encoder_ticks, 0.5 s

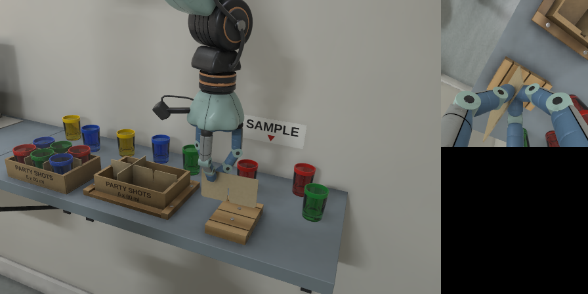R joints 34 18 105 8 48 -30, 374 -258 119, 0 0 -100, 99 -16 1, 0, tips 0 -8 146, 5 4 146, -6 4 146. Torso joints 193. Base. Camera -172 -366 405, 91 16 -39, 20 -98 5
2433,2253,3247,2137,2591,1711,0,0,-8,146,5,4,146,-6,4,146,193,0,0,2048

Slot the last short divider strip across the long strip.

2349,2229,3244,2121,2629,1422,17,0,11,135,-17,-10,128,15,-10,129,193,0,0,2048
